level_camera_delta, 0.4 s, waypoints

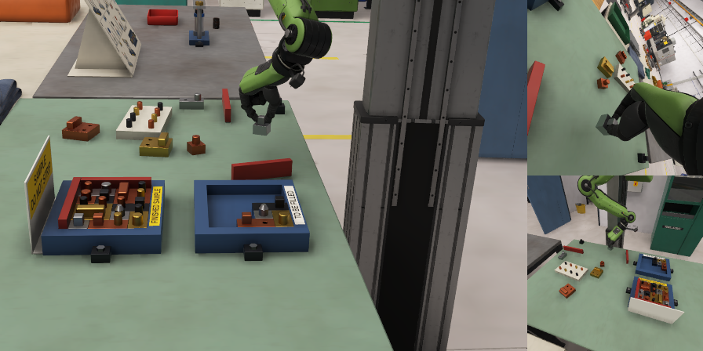R 15 474 1418, 14 91 38, -95 2 30, 1, tips 15 36 124, 16 61 125, 7 44 64, -10 41 57. Base. Camera 558, 1 39 92, 100 -4 0

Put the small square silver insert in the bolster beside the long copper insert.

R480480440500461489499t502520492i503482493m500501499r500501499 B500500500
